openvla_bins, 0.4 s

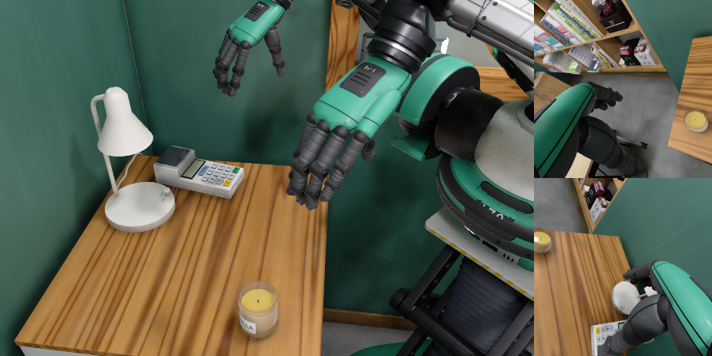R -20 -182 853, 1 78 63, -79 39 -47, 96, tips 15 -12 123, 21 106 124, 4 106 125, -13 107 122, -28 104 102. L 81 -10 552, 1 79 61, 79 -37 48, 96, tips 15 12 123, 21 -106 124, 4 -106 125, -13 -107 122, -28 -104 102. Camera 707, -1 -79 -61

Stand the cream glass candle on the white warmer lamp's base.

126 137 122 140 146 125 255 128 128 128 128 128 128 128 128 128 128 128 128 128 128 128 128 128 128 128 128 128 255 128 128 128 128 128 128 128 128 128 128 128 128 128 128 128
